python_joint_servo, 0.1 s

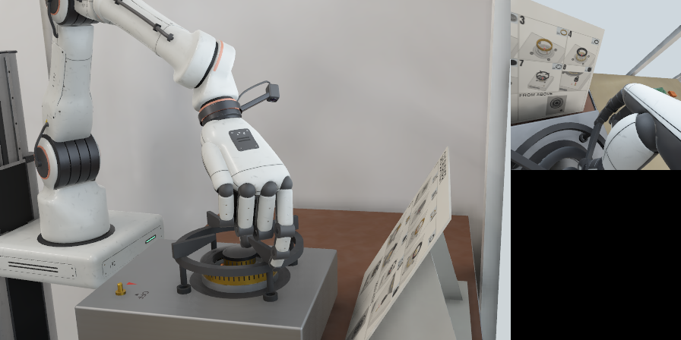R joints 27 13 99 -22 43 9, 622 -287 176, -5 6 -100, 76 -64 -8, 42, tips 20 23 177, 21 109 178, 9 64 89, -15 61 79, -31 60 72. Torso joints 439. Base. Camera 950 -1118 514, -36 90 -24, 93 36 -4
arm.servo_j([0.471, 0.232, 1.722, -0.379, 0.744, 0.163])
arm.gripper.move(0.042)
arm.move_thumb(0.020, 0.023, 0.177)
arm.move_index(0.021, 0.109, 0.178)
arm.move_middle(0.009, 0.064, 0.089)
arm.move_ring(-0.015, 0.061, 0.079)
arm.move_little(-0.031, 0.060, 0.072)
torso.move(0.439)
base.move(0.000, 0.000, 0.000)

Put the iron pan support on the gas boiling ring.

arm.servo_j([0.473, 0.251, 1.700, -0.372, 0.777, 0.139])
arm.gripper.move(0.027)
arm.move_thumb(0.022, 0.056, 0.170)
arm.move_index(0.024, 0.078, 0.171)
arm.move_ring(-0.014, 0.061, 0.079)
arm.move_little(-0.030, 0.060, 0.072)
